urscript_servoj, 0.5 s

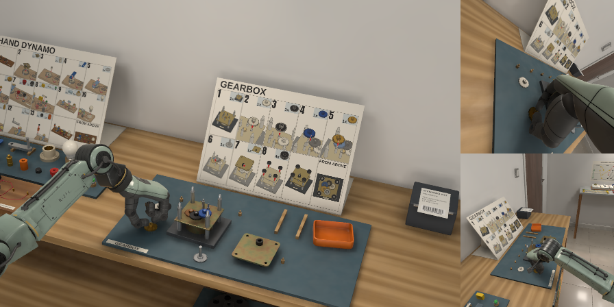R joints 19 -3 109 -25 -75 23, 492 -226 878, -10 -14 -98, 70 -72 3, 0, tips 22 43 128, 25 69 131, 8 54 76, -13 52 67. Torso joints 736. Camera -777 -712 1944, 83 19 -53, 25 -97 4
servoj([0.3391, -0.0493, 1.9102, -0.4283, -1.3068, 0.3972])
rq_move(255)
set_thumb([0.022, 0.043, 0.128])
set_index([0.025, 0.069, 0.131])
set_middle([0.008, 0.054, 0.076])
set_ring([-0.013, 0.052, 0.067])
set_torso([0.736])

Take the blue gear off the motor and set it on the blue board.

rq_move(245)
set_thumb([0.022, 0.040, 0.128])
set_index([0.024, 0.073, 0.131])
set_middle([0.008, 0.053, 0.089])
set_ring([-0.013, 0.049, 0.078])
